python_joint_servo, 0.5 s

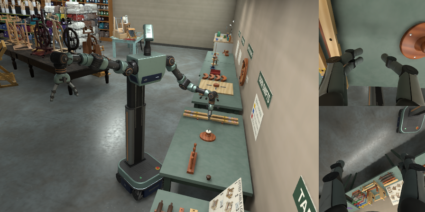R joints -16 113 23 -66 104 29, 262 -811 596, 0 0 -100, 0 100 0, 126, tips 0 -75 146, 12 74 147, -12 74 147. L joints 9 37 77 36 -89 116, 453 488 119, 0 0 -100, 55 -83 0, 42, tips 0 30 145, 12 -28 146, -12 -28 146. Torso joints 881. Base. Camera 1572 -1245 1170, -66 62 -43, 66 75 5
right.servo_j([-0.279, 1.975, 0.404, -1.143, 1.812, 0.514])
right.gripper.move(0.126)
right.move_thumb(0.000, -0.075, 0.146)
right.move_index(0.012, 0.074, 0.147)
right.move_middle(-0.012, 0.074, 0.147)
left.servo_j([0.165, 0.644, 1.348, 0.635, -1.556, 2.023])
left.gripper.move(0.042)
left.move_thumb(0.000, 0.030, 0.145)
left.move_index(0.012, -0.028, 0.146)
left.move_middle(-0.012, -0.028, 0.146)
torso.move(0.881)
base.move(0.000, 0.000, 0.000)

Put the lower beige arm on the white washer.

right.servo_j([-0.279, 1.975, 0.407, -1.144, 1.811, 0.516])
left.servo_j([-0.052, 0.892, 1.254, 0.931, -1.324, 1.903])
left.gripper.move(0.051)
left.move_thumb(0.000, 0.035, 0.146)
left.move_index(0.012, -0.034, 0.147)
left.move_middle(-0.012, -0.034, 0.147)
